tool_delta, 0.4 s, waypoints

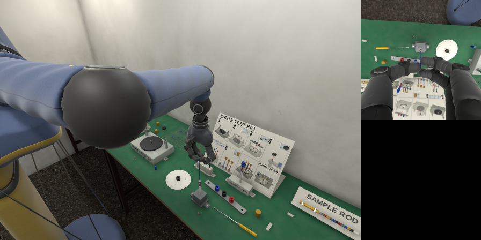R 53 589 632, 0 100 0, -70 0 72, 0, tips 0 -11 158, 15 8 161, -15 7 160. Base. Camera 1653, -3 52 85, 100 5 0

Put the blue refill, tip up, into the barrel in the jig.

R500499508500500500501t500500500i500498499m500500500
